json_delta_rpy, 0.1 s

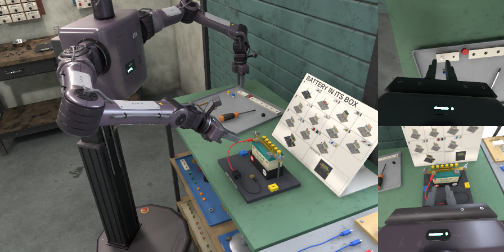R 520 -80 185, 62 48 -62, 61 -79 -1, 21. L 418 612 62, 0 0 -100, 61 -79 1, 21. Base. Camera 710 -993 814, -31 79 -52, 95 31 -8

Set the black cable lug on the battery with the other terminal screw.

{"left": {"position": {"x": 0.2, "y": -1.4, "z": -0.5}}}
